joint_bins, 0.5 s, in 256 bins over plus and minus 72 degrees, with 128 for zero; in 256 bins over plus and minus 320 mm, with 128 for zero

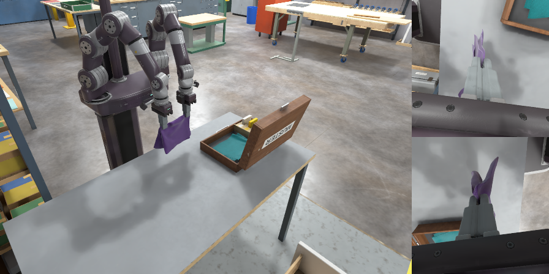R joints -24 16 27 107 0 30 -66, 376 -47 224, 1 1 -100, -100 -1 -1, 3. L joints -15 9 35 106 0 30 -75, 372 107 225, -1 1 -100, 100 -1 -1, 3. Torso joints 795. Base. Camera 1241 -693 893, -56 61 -57, 73 68 1

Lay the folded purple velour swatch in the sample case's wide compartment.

128 128 128 128 128 128 128 1 128 128 128 128 128 128 128 0 128 138 186 125
